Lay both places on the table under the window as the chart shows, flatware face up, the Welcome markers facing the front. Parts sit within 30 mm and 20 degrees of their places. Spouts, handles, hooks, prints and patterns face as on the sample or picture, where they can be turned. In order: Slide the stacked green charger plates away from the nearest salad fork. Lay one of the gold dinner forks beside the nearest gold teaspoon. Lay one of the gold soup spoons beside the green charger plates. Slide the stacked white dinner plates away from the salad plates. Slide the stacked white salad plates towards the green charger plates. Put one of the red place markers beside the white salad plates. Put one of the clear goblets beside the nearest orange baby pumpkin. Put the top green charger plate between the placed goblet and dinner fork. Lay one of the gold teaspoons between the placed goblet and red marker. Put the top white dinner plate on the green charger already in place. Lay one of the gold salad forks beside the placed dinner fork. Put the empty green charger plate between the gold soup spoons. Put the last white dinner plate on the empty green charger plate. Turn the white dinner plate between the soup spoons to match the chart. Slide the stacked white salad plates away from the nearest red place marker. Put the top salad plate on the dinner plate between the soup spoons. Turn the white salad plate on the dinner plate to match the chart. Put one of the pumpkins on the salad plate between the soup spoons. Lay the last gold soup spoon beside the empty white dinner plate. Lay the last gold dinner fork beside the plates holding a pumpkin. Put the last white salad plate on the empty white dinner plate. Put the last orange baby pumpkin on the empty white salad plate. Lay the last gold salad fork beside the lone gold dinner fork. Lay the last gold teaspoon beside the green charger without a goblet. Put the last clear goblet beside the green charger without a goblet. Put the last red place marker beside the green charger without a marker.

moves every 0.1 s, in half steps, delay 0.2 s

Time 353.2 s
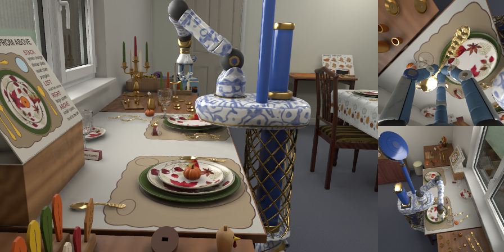C515 R495560744499600501529501404003t500486647i506504646m495504647e483471669

R567584514500530500500
R549600508501522498500
R534608505501514498500
R518608503503508500500e483558554
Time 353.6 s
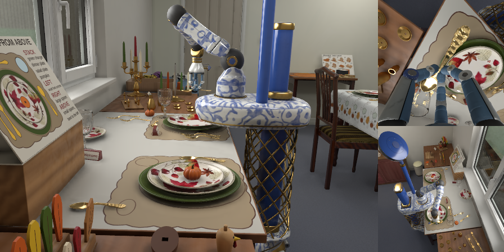C515 R510576747499600500505500400003t500486647i506504646m495504647e481478683

R509606501502504501500e482564549
R503590500e486554537
R501572498
R501548498
